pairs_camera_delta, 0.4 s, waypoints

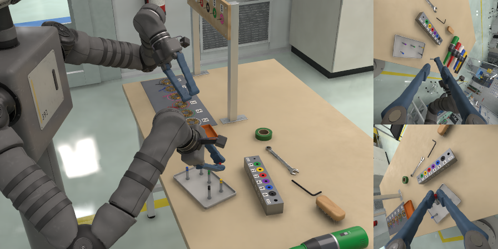R 90 110 1259, 52 42 75, -6 89 -45, 6. L 8 -92 1311, 48 88 -8, 46 -32 -83, 31. Camera 910, -4 -85 -52

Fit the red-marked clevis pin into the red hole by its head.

R: position x=-1 y=-1 z=+0 rotation rx=+24.6 ry=+19.8 rz=+35.4 grip=-6 | L: position x=+59 y=+96 z=+16 rotation rx=-6.1 ry=-17.8 rz=+1.8
